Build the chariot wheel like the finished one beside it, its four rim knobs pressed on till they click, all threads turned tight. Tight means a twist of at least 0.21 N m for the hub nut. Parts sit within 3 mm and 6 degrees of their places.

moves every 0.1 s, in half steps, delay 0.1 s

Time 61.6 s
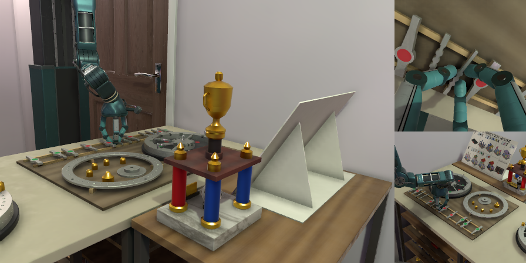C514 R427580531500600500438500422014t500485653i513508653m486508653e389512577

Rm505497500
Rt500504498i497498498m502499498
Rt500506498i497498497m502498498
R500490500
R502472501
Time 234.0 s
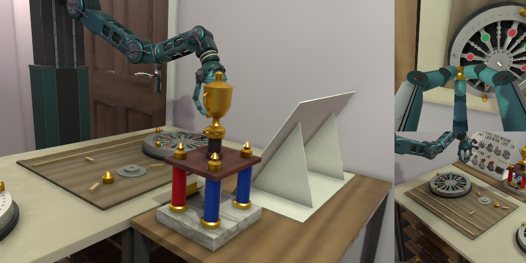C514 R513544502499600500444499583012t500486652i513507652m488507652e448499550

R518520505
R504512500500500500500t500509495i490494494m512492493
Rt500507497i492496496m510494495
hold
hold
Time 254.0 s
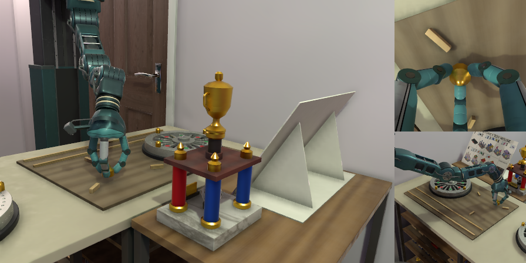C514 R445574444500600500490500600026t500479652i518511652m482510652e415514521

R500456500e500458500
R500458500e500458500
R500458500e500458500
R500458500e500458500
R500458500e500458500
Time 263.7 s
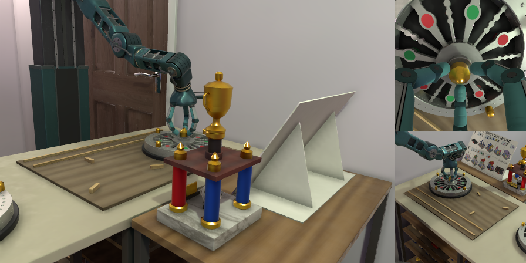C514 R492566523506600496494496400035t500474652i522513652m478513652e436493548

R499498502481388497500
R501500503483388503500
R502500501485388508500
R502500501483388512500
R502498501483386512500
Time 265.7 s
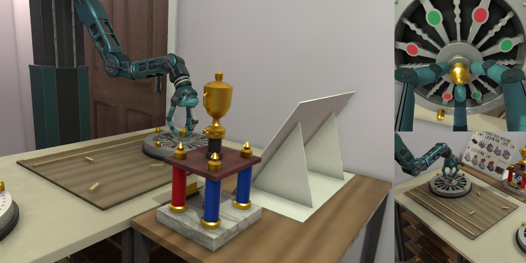C514 R492566524500600500433500574037t500473653i523513653m477513653e422514568

hold
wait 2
R499500502
hold
R499500502
hold
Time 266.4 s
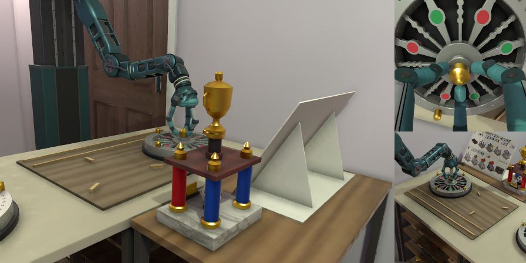C514 R492566524500600500429500571037t500473653i523513653m477513653e422514568

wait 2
R500500500502502501500t500502500i498499500m502499500
R500500500500504500500t500504499i494497498m505497498
R500500500500508500500t500502500i497498500m502499500
R500502500500520500500t500502499i498499499m502499499
R500500500500556500500t500505498i495497498m506497498
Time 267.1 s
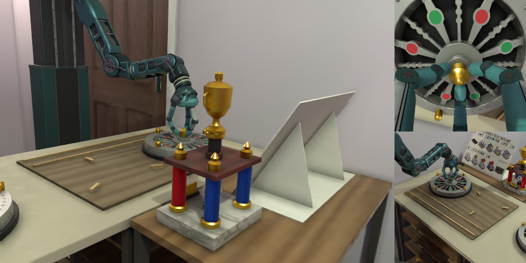C514 R492566524500600500431500572031t500476652i520512652m479512652e422514568

R497500501500590500500t500506498i494496497m507496497
R500500500500610500500i495497498m505497498
R501500498500614500500t500506498m507496497
R503498499500616500500t500506498i495497498m508495497
R501500498500614500500t500507497i494496497m510494496
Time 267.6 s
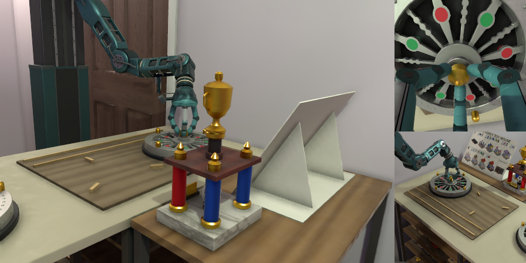C514 R491567524500600501490500600028t500477652i517510651m480512652e431508568

R501500498498614495500t500508497i493496497m511493495
R498498499496614489500t500509497i491495496m512493495
R496498498496614485500
R496498498499614479500
R496500498504612479500m512492494
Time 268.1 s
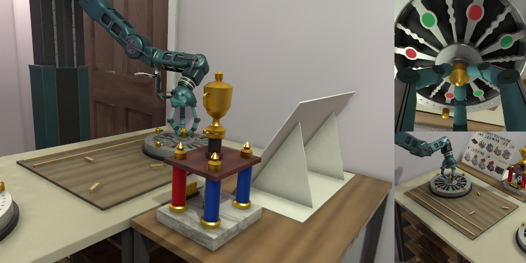C514 R492567524506600496585497552027t500478652i517510651m480512652e444494562

R496500498509612482500
R496500498514614485500
R498500499515614488500t500506497i489494495
R498502499517614488500
R499500497519616489500i487493494
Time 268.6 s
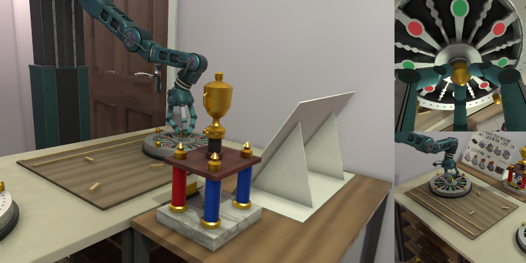C514 R492567524514599491592484465027t500480651i519511652m480511652e444488554

R499500497520614492500
R499500497519614498500
R499502497521614504500
R499502497519614507500i487494494m510495496
R501502498516616508500
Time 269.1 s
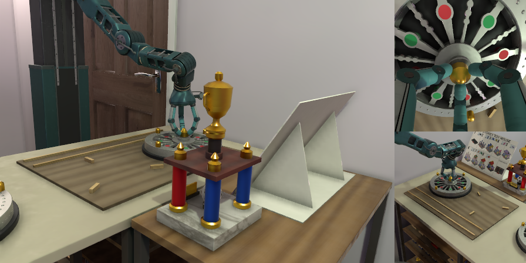C514 R492567524507600494508493401027t500478651i519511652m482510651e438492548

R500500500511616505500t500509497m508496497
R500500500506616501500
R499500502501616498500
R499500502499616497500
R500500500499616497500
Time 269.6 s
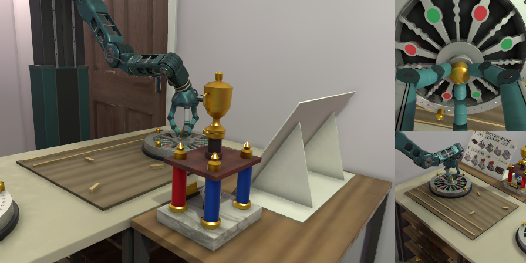C514 R492567524498600500419498441027t500477652i518511652m483510651e427505555

R500500500499616497500
R500500500497608496500
R500500500497568496500
R501500498497528496500
Rt500508497i492494496m506497497
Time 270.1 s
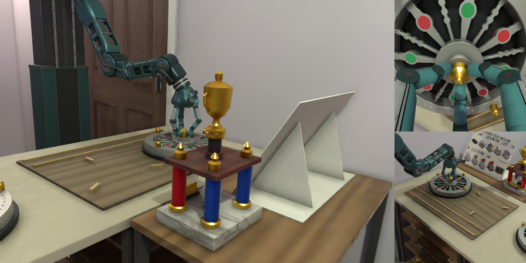C514 R492567524499600501404499527027t500477652i518510652m482510651e420513565

Rt500506497i494495497m505498498
Rt500505498i495496498m504498499
R498500499500498500500t500502499i498499499m502499499
Rt500499500i501500500m501500500
R500500500500494500500t500499500i501501500m499500500
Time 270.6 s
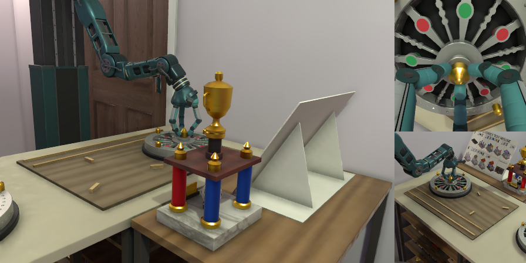C514 R492567524500600500404500529028t500476652i518511652m481511652e420514565

R500500500500482500500t500499500i502501500m499501500
R500500500500446500500t500498500i502501500m498501500
R498500499500408500500
R501500498500388500500
R502498496500386500500
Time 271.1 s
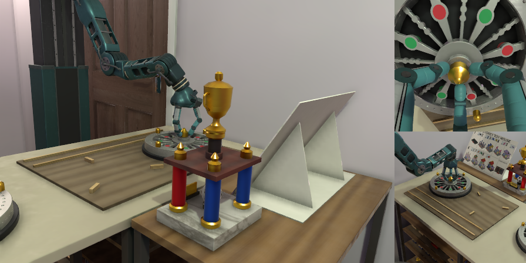C514 R491567524499600500401499483034t500473652i521512652m479512652e421512562

R503498499501386498500i501501500
R502498501501386498500m499501500
R500498500497386496500
R500498500492386494500i501501500m498501500
R499500502487386491500
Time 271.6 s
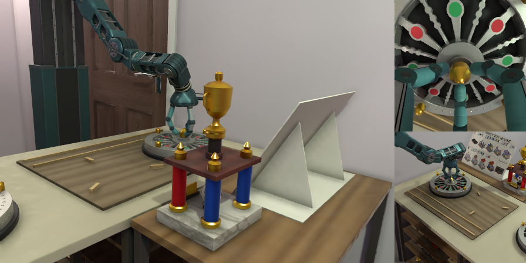C514 R491567524502600498463499407035t500473652i522513652m478513652e432498550

R499500502483386489500
R499500502482388491500
R499498502481388497500
R499500502482388504500
R502500501485388508500
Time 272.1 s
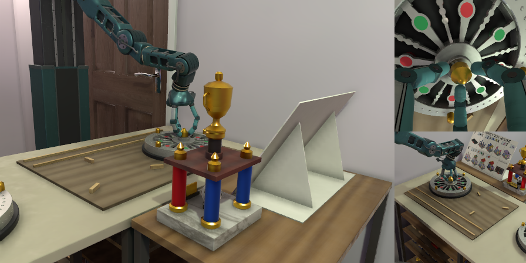C514 R491567524514599491559484421037t500473652i523513652m477513652e440491550

R502500501484388510500
R502498501484386510500
R499500502488386514500
R500500500491388518500
R503500499496388521500
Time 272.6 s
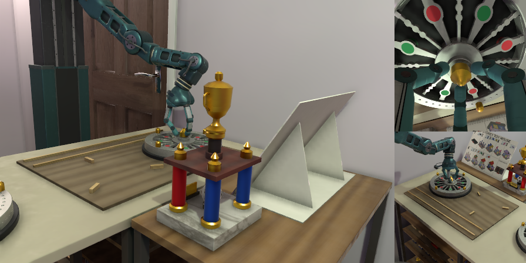C514 R491567524512599494599488511037t500473652i523513652m477513652e444491557

R503500499500388522500
R502500501502388519500
R500502500503386513500
R497500501502386505500
R497498501499386502500
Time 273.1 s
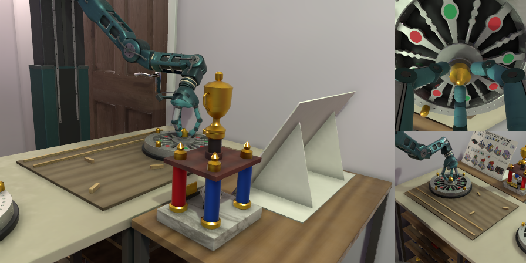C514 R492567524500600501543499590037t500473652i523513652m477513652e441498565

R497500501498386499500
R498500499500386500500
R498502499500386500500
R499500497500392500500
R499500497499430497500
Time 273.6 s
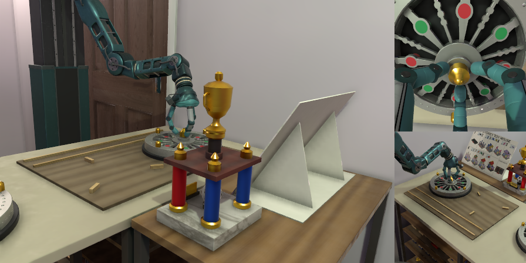C514 R492567524499600500446499584037t500473652i523513652m477513652e425512569

hold
hold
hold
Rt500503500i499499500m501499500
R500500500499504502500t500505500i497498500m503498500
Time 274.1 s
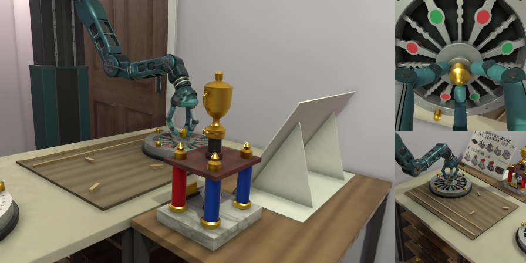C514 R492567524500600500430500571037t500473652i523513652m477513652e421514568

R500500500500508500500
R500500500500520500500t500501500i500500501m500500501
R497500501502556501500t500503498i497498498m504498498
R499500502502590501500t500506497i493496496m508495496
R502500501500610500500t500506498i494497497m506496497
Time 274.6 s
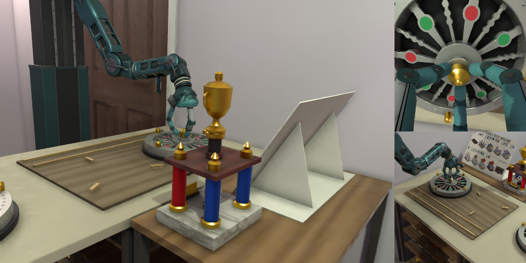C514 R491567524500600501452499588030t500477652i519511651m479512652e423513569

R500500500499614502500t500506498i495497499m506496498
R500498500499616502500t500507497i495497498m507496497
R501500498498614499500t500508497i494496497m509495496
R501500498498614495500t500509496i493496496m511494495
R498498499496614489500t500508497
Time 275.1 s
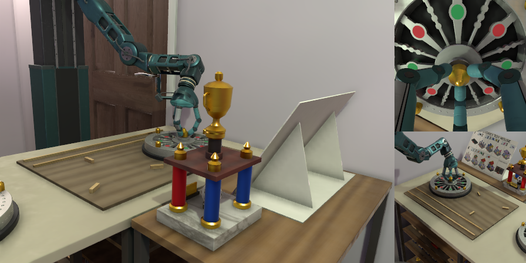C514 R492567524501600500550500587027t500478652i518510650m480512651e438501566

R498498499497614483500
R496498498499614479500
R496500498504612479500
R496500498507612481500
R498500499512614486500i491495496
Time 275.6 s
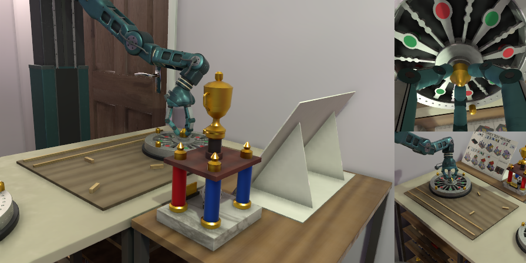C514 R492567524512599492599488505027t500479651i519511651m480512652e445491559

R500500500515614488500t500505498i489494496
R501500498517614488500
R501500498517614488500i488494495m510495496
R499500497520614492500
R499502497520614496500
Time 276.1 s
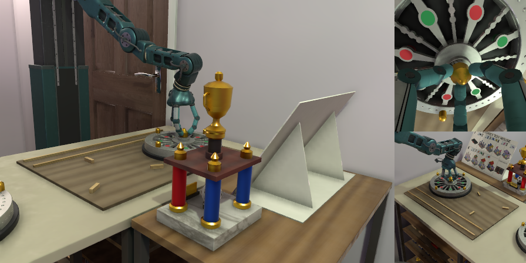C514 R492567524512599491555485418027t500479651i520511652m481511651e442489551

R502502496521614504500i487494494m509496497
R502502496519614507500i488494494m508497497
R502502496516616508500t500507497i488494494m508497497
R499502497511616505500i489494495m508498497
R498502499505616503500m508498497
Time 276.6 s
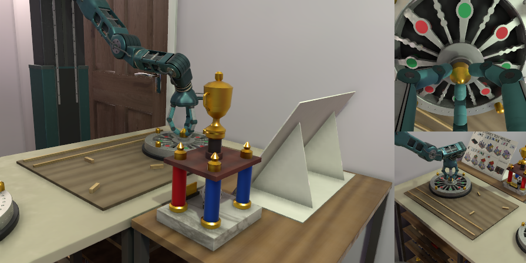C514 R492567524500600499459499409027t500478652i519511651m482510651e435495549

R498502499501616498500i489494495m507498497
R498502499499616497500m507498498
R498500499499616497500m507498498
R498500499499616497500m507499498
R498500499497608496500m507498497
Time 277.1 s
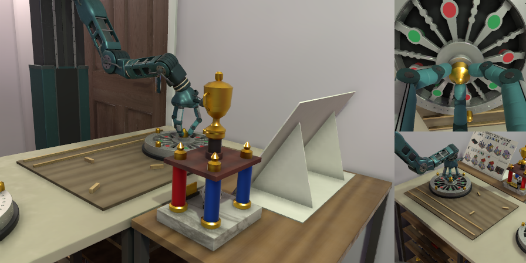C514 R492567524498600501401498488027t500477652i519511651m482510651e423510559

R498500499497570496500m507498497
Rm507498497
R498500499498506499500m507498497
Rm507498497
Ri490493495m507498497
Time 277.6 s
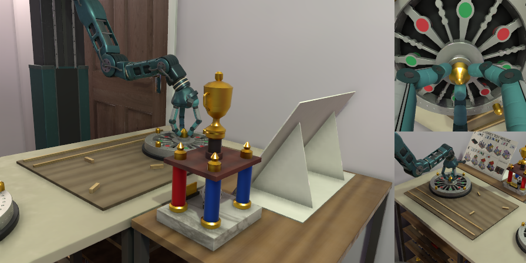C514 R492567524499600501405499530027t500477652i519511651m482511651e420514565

Rt500507497i493495496m506499498
R498500499498498499500t500502499i498498499m502499499
R498500499498496499500t500499500i501500500m499500500
R498500499499492497500t500499500i501501500m499501500
R498500499499482497500t500499500i501501500m499501500
R498500499500446500500
R500500500500410500500
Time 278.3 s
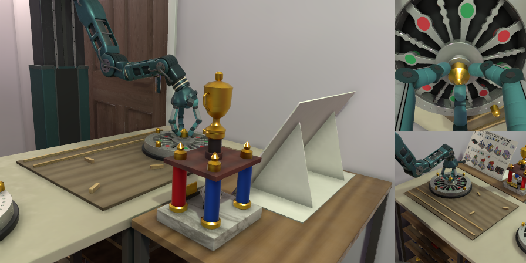C514 R491567524500600500403500526031t500475652i520511651m480511651e420514565

R501498498500390500500
R502498496501386498500
R502498496501384498500
R501498498501384498500i499500500
R500498500496386496500t500501499
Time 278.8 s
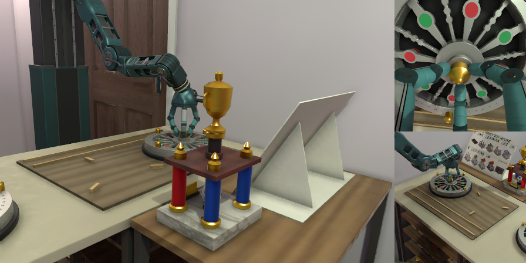C514 R491567524500600500422500437032t500474652i520512651m480512651e427505554

R499498502492388494500
R498500504487388491500
R499498502483386489500
R498500504481386493500
R498500504483388498500i498499499
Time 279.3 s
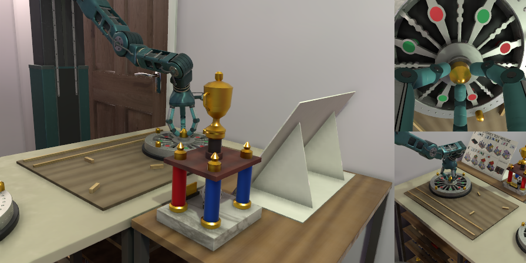C514 R491567524509599494513492401032t500475652i521512651m480512651e437493549

R499500502483388503500i497498499
R500500500483386507500
R499500502483386512500
R499498502485388512500i496498499
R500498500488388514500
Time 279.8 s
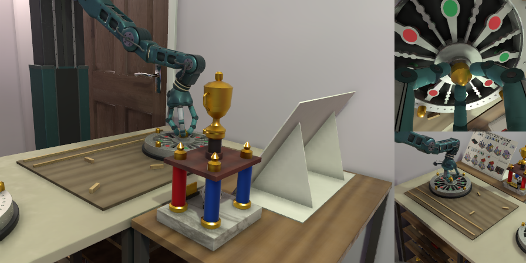C514 R491567524515599492591483461032t500475651i521512651m480512651e444489554

R500500500492388516500i496498499
R503500499496388521500i497498498
R503500499500388522500i497498498
R503500499503388517500
R499500497503386513500
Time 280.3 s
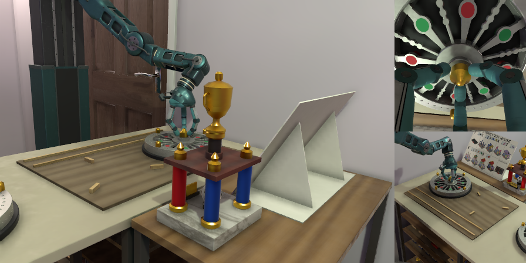C514 R492567524507600497587496549032t500475651i519511651m479512652e445493562

R498500499499386506500
R498500499499386502500
R497500501500386500500
R498500499500386500500
R498500499501386498500i499499500
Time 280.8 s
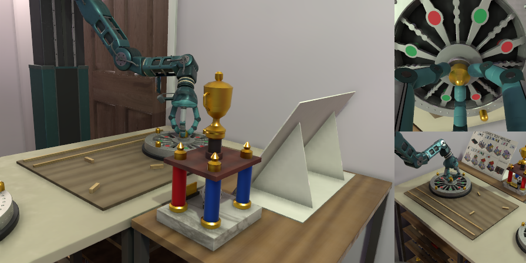C514 R492567524499600500494500600031t500475651i519511650m479512651e431508568

R499500497501392498500
R501498498499430497500t500500501
R501500498498474499500i499500500
hold
R500500500500500500500i500500501
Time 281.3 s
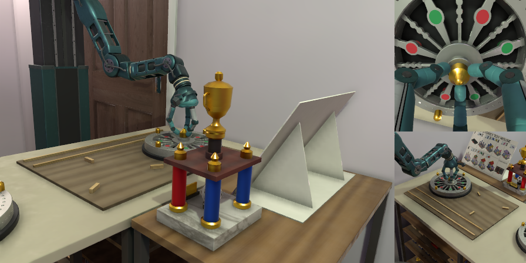C514 R492567524500600500430500571031t500475652i519511650m479512651e422514568

R500500500i500500501
Ri500500499
Rt500503500i500500501m500500501
Rt500502499m501500500
R500500500500504500500t500505498i495497499m505497498
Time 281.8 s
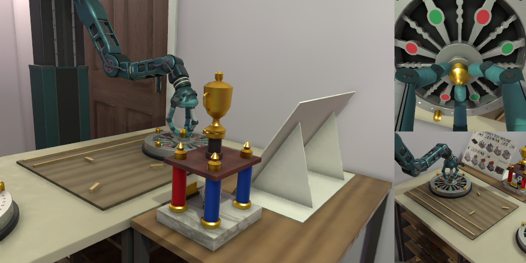C514 R492567524500600500430500571031t500476653i520511651m479512652e421514568

R500500500500508500500t500506497i493496497m507496497
R500500500500520500500t500503499i497498499m503498499
R499500502502554501500t500504499i497498499m504498499
R499500502502592501500i495497498m505497498
R500500500499612502500t500506498m506496497
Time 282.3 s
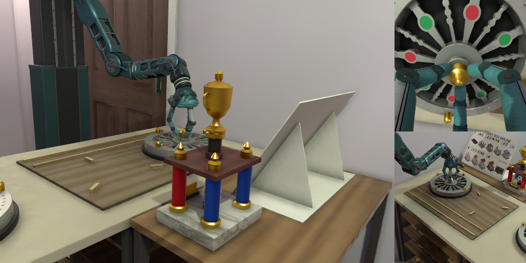C514 R491567524500600501452499588028t500477652i518510651m480511651e423513569

R500500500497614501500t500507497i494497497m507496497
R500498500497614501500t500507497i493496496m508495496
R501498498500614500500t500508497i492495496m510494496
R499498497498614495500
R498498499496614489500
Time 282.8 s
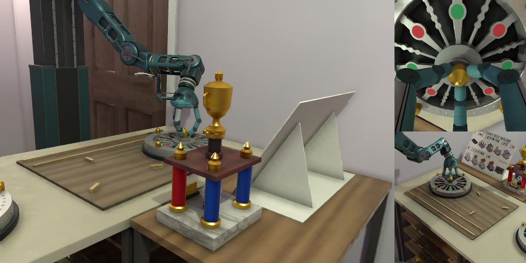C514 R492567524501600500550500587027t500478652i517510651m480511651e438501566

R496498498497614483500
R496498500499612479500
R496498498504614479500
R496500498507614481500
R496500498512614486500m511493494
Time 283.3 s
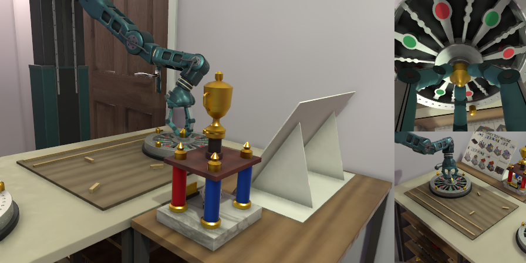C514 R492567524512599492599488504027t500479651i518511652m480512652e445491559

R498500499515612488500t500505498i489494495m510493495
R498500499517614488500
R499500497517614488500
R499500497518614491500
R499500497520614496500
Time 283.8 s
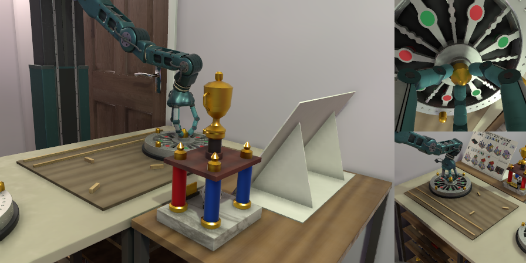C514 R492567524512599491554486417027t500480651i520511653m481511651e442489551

R502500496521614504500
R502500496519614507500m508496497
R502500496514614507500i486493493m507497497
R499500497509616504500
R499500497505618503500
